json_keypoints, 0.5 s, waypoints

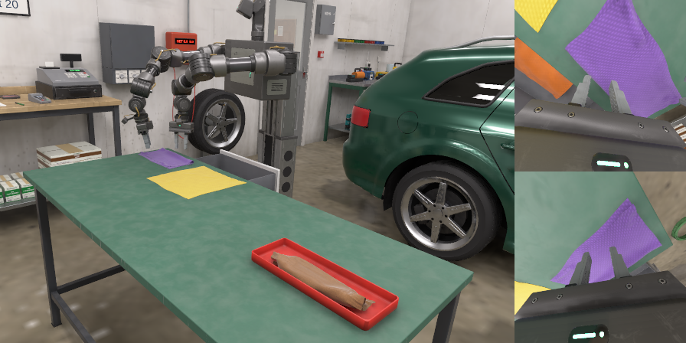R 570 -155 871, -21 1 -98, -42 -90 8, 35. L 439 -54 871, 5 4 -100, 69 -72 0, 34. Base. Camera 1237 1725 1389, -55 -77 -31, -82 57 5
{"right": {"points": [594.7, -157.2, 988.2, 581.0, -130.8, 868.8, 558.0, -180.1, 873.0]}, "left": {"points": [432.7, -59.5, 991.1, 457.8, -73.9, 871.5, 420.3, -34.6, 871.3]}, "base": [0.0, 0.0, 0.000]}

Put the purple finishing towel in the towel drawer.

{"right": {"points": [591.6, -93.4, 974.7, 558.7, -70.3, 858.1, 567.4, -126.2, 858.3]}, "left": {"points": [410.5, -122.8, 975.9, 435.8, -147.6, 857.5, 426.3, -89.5, 857.9]}, "base": [0.3, 0.0, 0.000]}
